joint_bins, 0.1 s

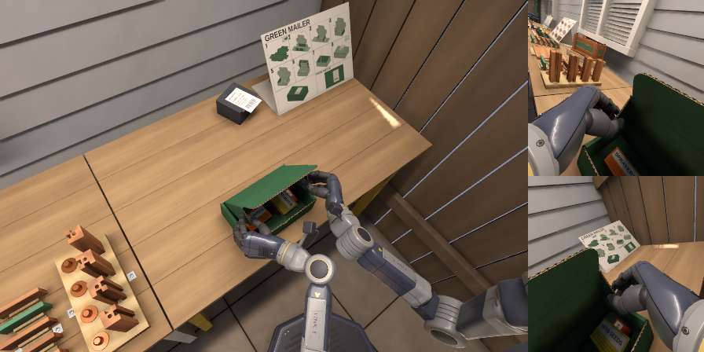R joints -58 7 25 97 -60 -50 121, 555 -40 146, 78 41 -47, 55 -81 19, 0, tips 18 39 124, 21 56 126, 4 50 123, -12 51 121, -28 51 110. L joints 28 -2 -59 104 -71 -72 134, 506 171 146, 89 -2 -46, -12 -97 -19, 0, tips 17 -40 124, 20 -56 127, 4 -51 123, -13 -55 121, -27 -49 109. Torso joints 621. Base. Camera 228 298 896, 44 -26 -86, -40 -91 7

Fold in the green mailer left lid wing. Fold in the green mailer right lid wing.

128 128 128 128 128 128 128 0 128 128 128 128 128 128 128 128 128 128 128 128 128 128 128 128 127 129 128 127 130 129 0 128 128 128 128 128 128 128 128 128 128 128 128 128 128 128 128 128 128 128
